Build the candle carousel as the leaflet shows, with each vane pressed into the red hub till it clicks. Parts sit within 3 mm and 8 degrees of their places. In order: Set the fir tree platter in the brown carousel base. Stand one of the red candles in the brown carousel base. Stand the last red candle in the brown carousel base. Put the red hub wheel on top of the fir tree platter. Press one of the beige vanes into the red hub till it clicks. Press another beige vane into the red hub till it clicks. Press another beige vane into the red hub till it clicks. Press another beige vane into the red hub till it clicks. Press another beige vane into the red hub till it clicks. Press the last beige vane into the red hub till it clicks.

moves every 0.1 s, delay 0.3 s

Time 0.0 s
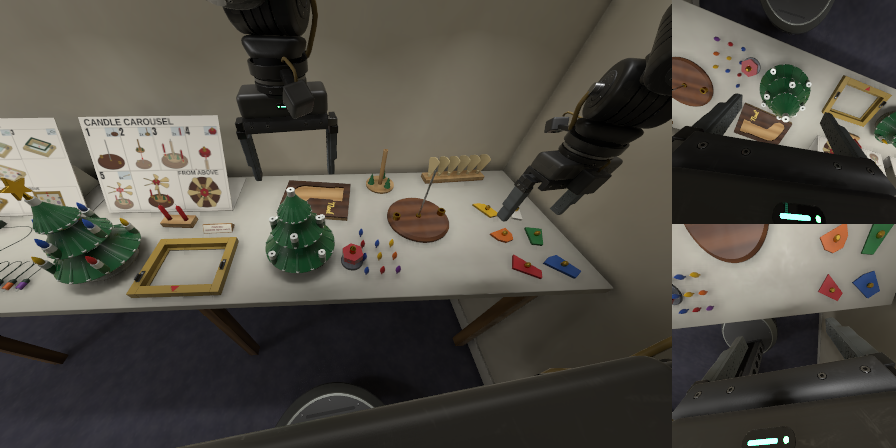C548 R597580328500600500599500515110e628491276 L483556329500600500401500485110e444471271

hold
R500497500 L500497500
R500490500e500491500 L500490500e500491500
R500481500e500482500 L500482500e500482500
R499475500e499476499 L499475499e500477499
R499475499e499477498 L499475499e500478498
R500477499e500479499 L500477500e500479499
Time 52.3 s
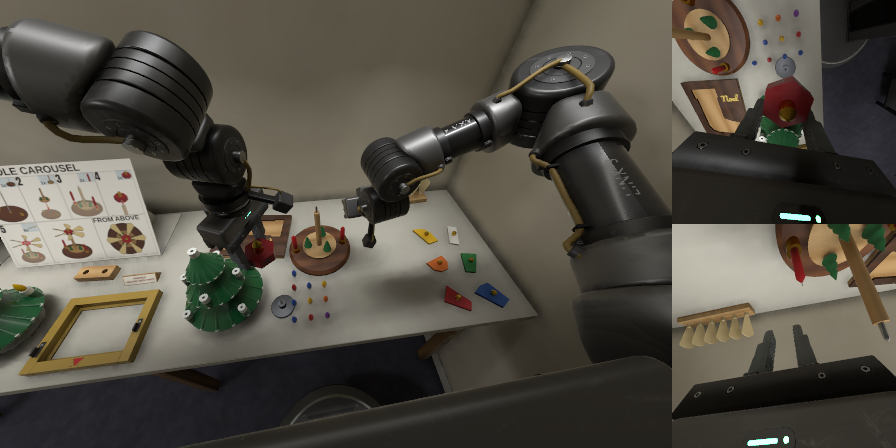C548 R517609370489571570401500484026e575526334 L460592313500600500470500405051e403503298

R514500521500510499500e497502501 L500500500
R508500511500505500500e498500500
hold
hold
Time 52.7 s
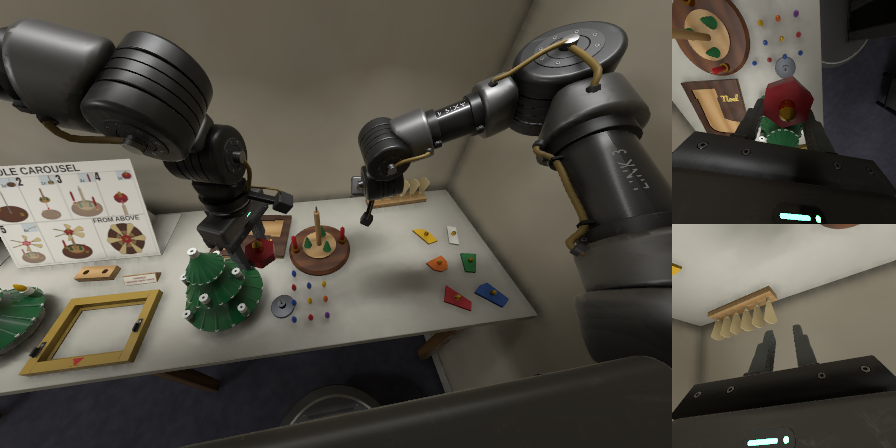C548 R526607382505571570400501506026e572524333 L460592313500600500470500405051e403503298

hold
B501500499
B510500490
B524499475
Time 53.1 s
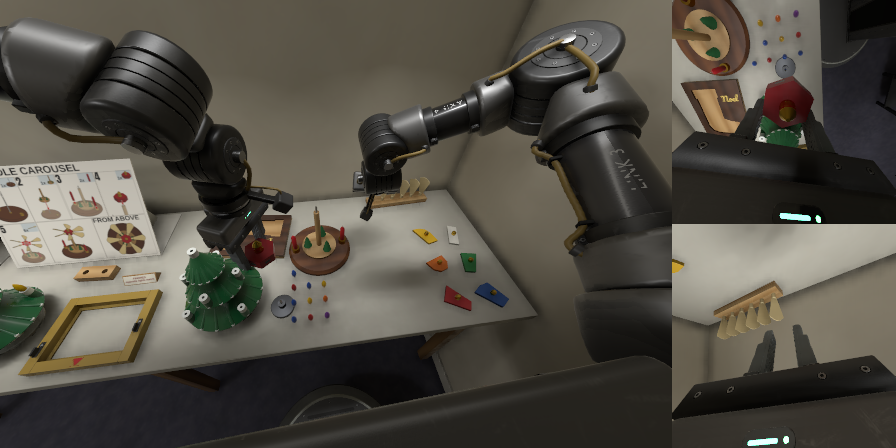C548 R527607384507571570400500509026e572523334 L460592313500600500470500405051e403503298

R502502503500501500500 B539499459
B548498452
L502502506 B549498451
B540498459
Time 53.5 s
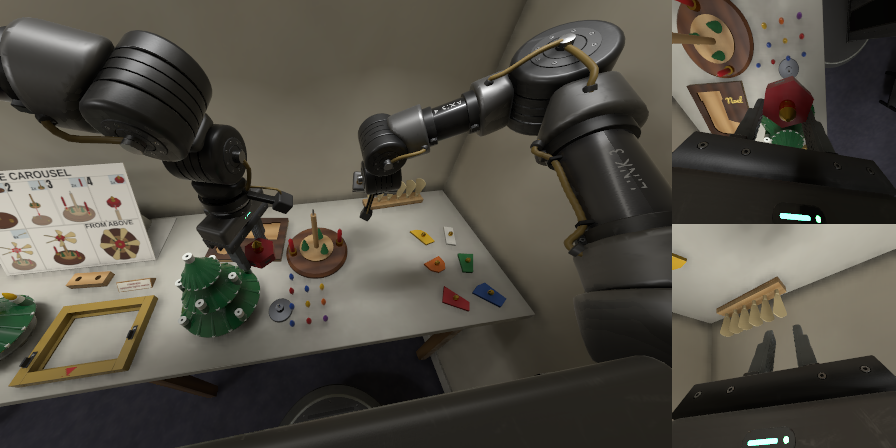C547 R527606385507570571400501509026e574524337 L460592313500600501470501405051e404503304

B525499475
hold
R498493490 L498497489
hold
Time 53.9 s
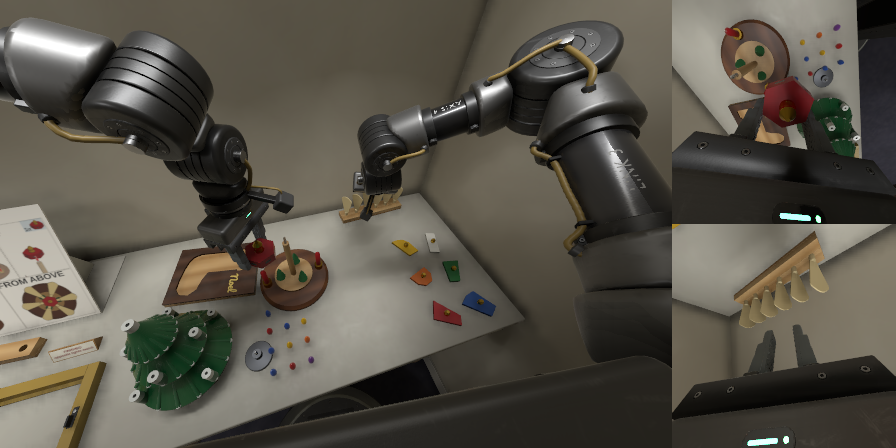C548 R527609383507571570400501510026e573523331 L460593312500600499470499405051e403503296

hold
R501504505
hold
R500503504
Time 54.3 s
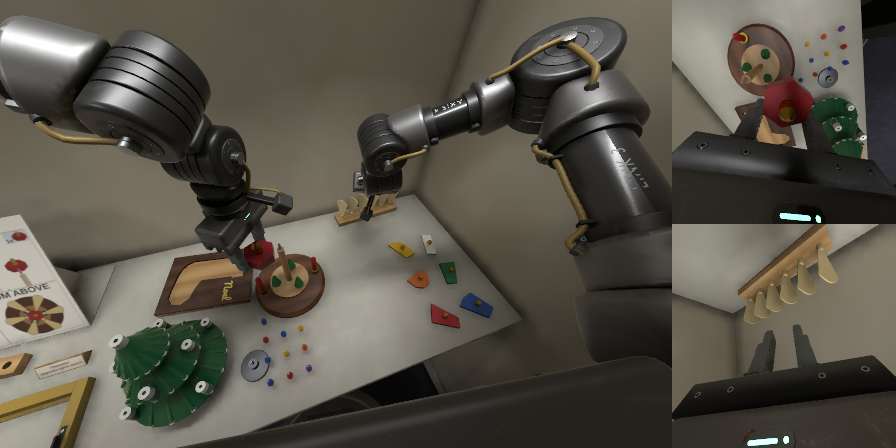C547 R527606385507570571400500510026e572523335 L460591313500600501470501405051e403503300

L500498497
hold
hold
R501496495498507504492 L500503508500508500500
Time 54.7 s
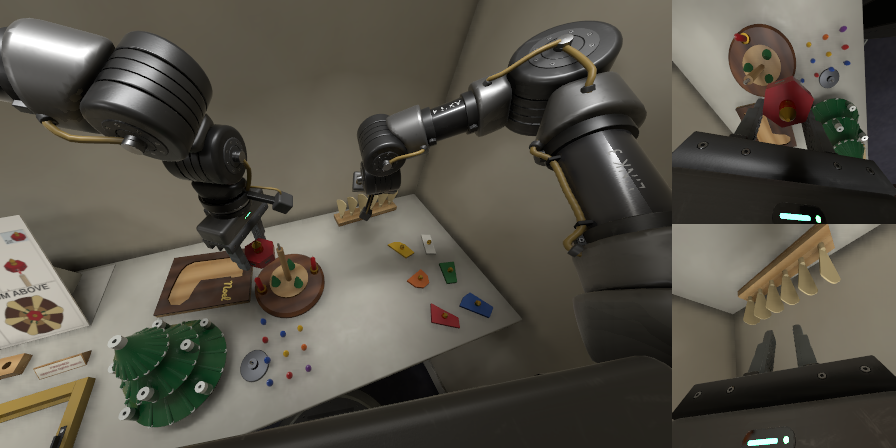C548 R527608384507571570400501510026e572523332 L460592312500600499470499405051e403503297

R502490490497513507500e490483495 L499505516500516500500
R501486485496516508500e487475492 L498506516500519500500
R501484482496517509500e487473490 L497505514500519500500
R501484481496517509500e489474489 L498505514500519500500
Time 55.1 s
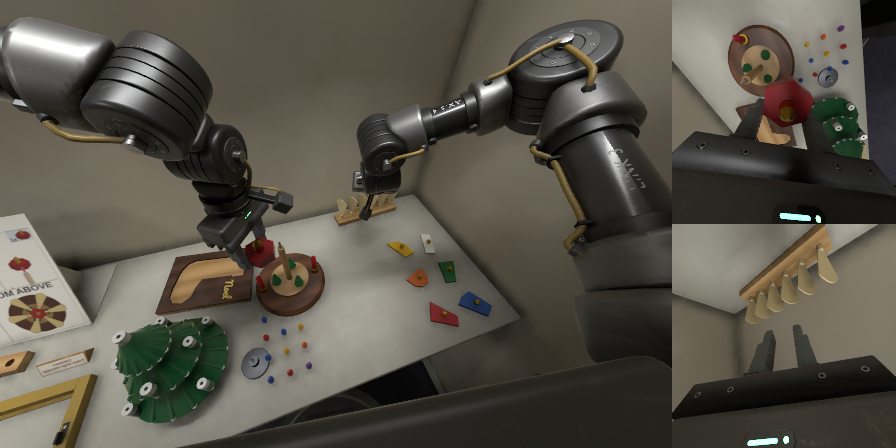C548 R527606382509572568401497516026e570520332 L460593314500600500463500407051e403504299

R502486483496517509500e490474487 L499505515501519500500
R502487484496517509500e491475487 L499505516501519500500
R502486484496517509500e496480489 L498505516500519500500
R500486484496517509500 L498505515500519500500
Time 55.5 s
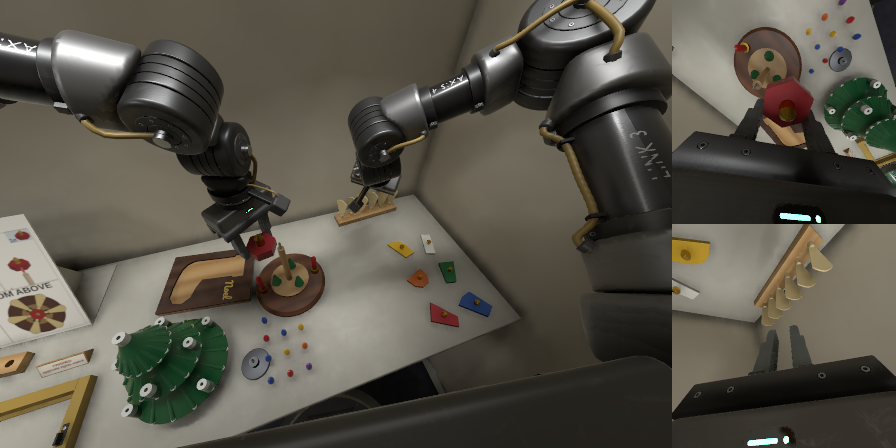C548 R528600376515577562409486540018e566509328 L459595321500600500439500421051e405506301

R500488485495517509500 L498505515500519500500
R500490488495517509500e500486491 L499505516501519500500
R499493490496517509500e498485491 L499505515501517500500
R498494492496517509500e500492495 L499503508500511500500
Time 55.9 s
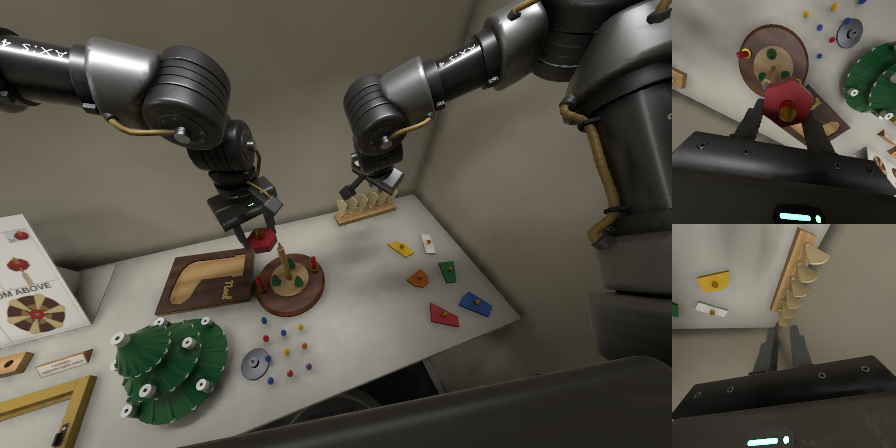C548 R528594369519583553425477562018e565503324 L458597328500600500419500442051e406507302

R497496494496516509500
R496499497496516509500 L500500500
R495502499496517509500
R494506501496517509500
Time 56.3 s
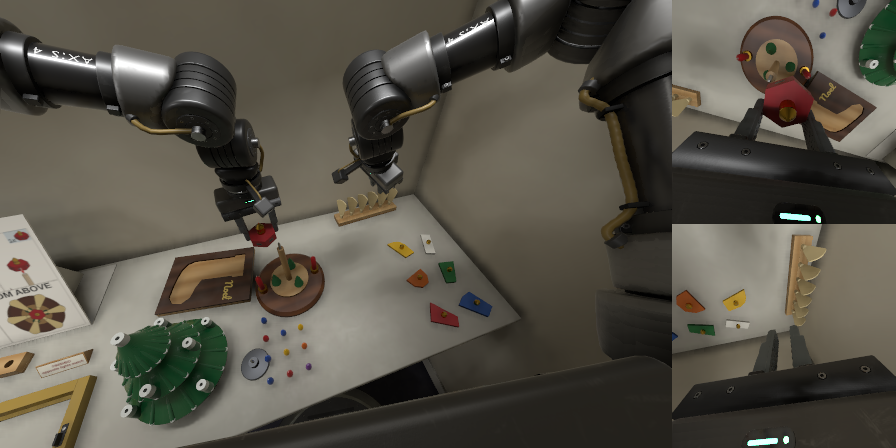C548 R528591365519588543446473580018e565499322 L458599332500600500409500459051e407508303

R493508503496517509500
R492510506496516509500
R491511509496516509500
R491514511496517509500
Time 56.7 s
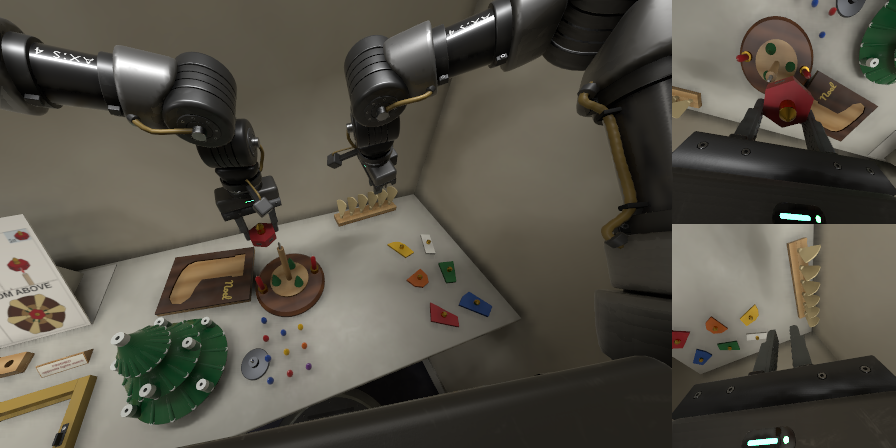C548 R526592364517592535468472591018e566501323 L458599333500600500409500459051e407508303

R490516513497517509500
R489519515497517509500
R488521517497516509500e495520509
R487523519496516510500
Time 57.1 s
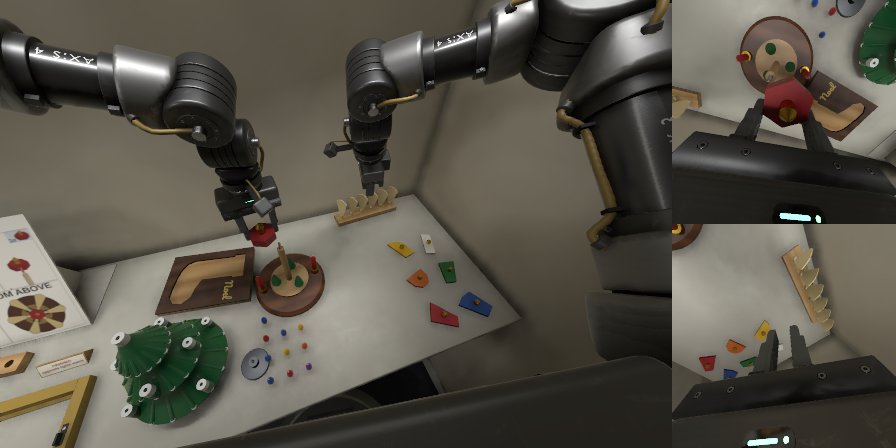C548 R522598369511596524499476597018e565510328 L458599333500600500409500459051e407508303

R487522520496517510500
R487523521497517509500
R487524521497517509500
R487524521497517509500
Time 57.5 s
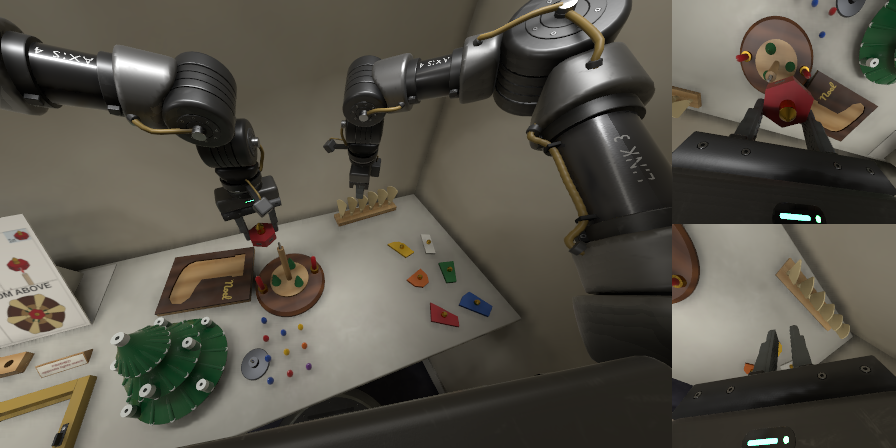C548 R516607376503599517525483595018e563520333 L458599333500600500409500459051e407508303

R487522520497516509500
R488521519497515509500
R490517516497513507500
R494510509499508504500
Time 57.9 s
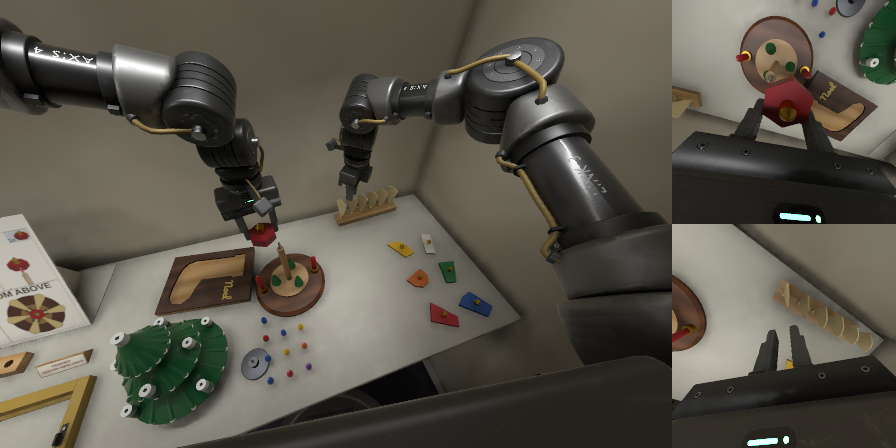C548 R511617385493599512550493586018e558532336 L458599333500600500409500459051e407508303

hold
hold
L500499499
hold
